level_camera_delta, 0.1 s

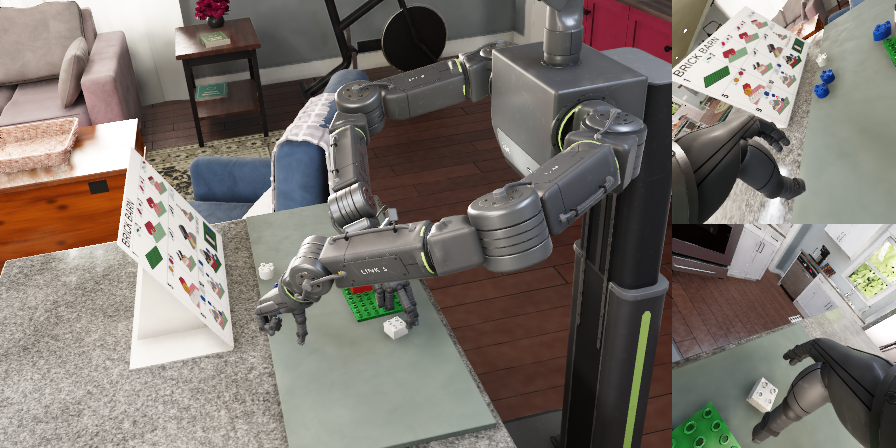R 35 787 1047, 0 100 0, 52 0 -85, 81, tips 13 -10 103, 20 89 104, 5 89 105, -9 34 55, -18 33 50. L -154 762 968, 0 100 0, 81 0 -59, 45, tips 13 -11 105, 20 -68 105, 5 -68 105, -9 -34 55, -18 -33 50. Base. Camera 853, -5 50 87, 100 9 0

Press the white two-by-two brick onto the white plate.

R500505500500500500498t499505501i500492501m500494500r500500500l500500499 L500500500500500500501t500500500i500499500m500500500r500500500l501500500 B500500500
